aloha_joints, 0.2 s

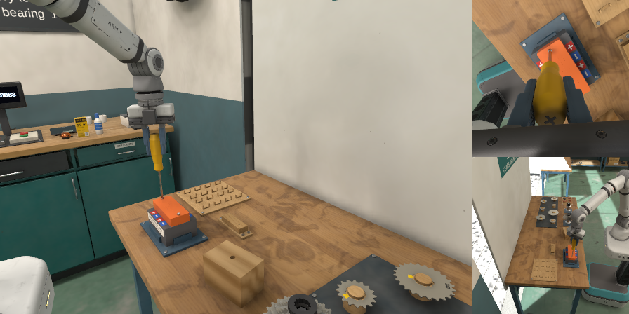R joints -43 20 100 -1 60 -28, 434 346 228, 0 -1 -100, 95 -32 0, 27. Torso joints 494. Camera 319 -433 446, 39 87 -31, 91 -42 -3
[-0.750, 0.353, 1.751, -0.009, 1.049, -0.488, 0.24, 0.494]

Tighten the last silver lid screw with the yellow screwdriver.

[-0.745, 0.358, 1.750, 0.002, 1.049, 0.008, 0.00, 0.494]
